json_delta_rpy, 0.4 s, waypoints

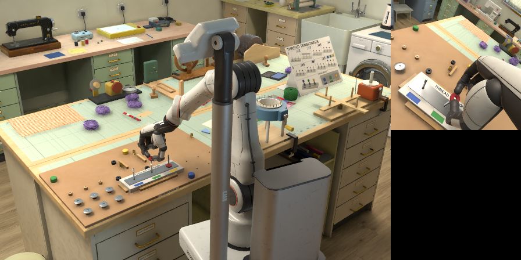R 565 144 98, -4 10 -99, 92 39 0, 6, tips 24 46 155, 26 83 157, 9 64 89, -15 61 79, -31 59 72. Base. Camera -973 645 1042, 81 -37 -45, -41 -91 0

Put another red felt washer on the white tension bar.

{"arm": {"position": {"x": -1.3, "y": 1.8, "z": -7.0}, "rotation": {"roll": 0.7, "pitch": 0.0, "yaw": 0.1}, "grip": 0.00, "thumb": {"thumb_x": 2.0, "thumb_y": 12.7, "thumb_z": -6.6}, "index": {"index_x": 1.1, "index_y": -7.2, "index_z": -2.8}, "middle": {"middle_x": 0.0, "middle_y": 0.1, "middle_z": 0.0}, "ring": {"ring_x": 0.4, "ring_y": -0.1, "ring_z": -0.2}, "little": {"little_x": 0.8, "little_y": -0.1, "little_z": 0.1}}, "base": {"forward": -0.1, "left": 0.0, "turn_left": 0.0}}
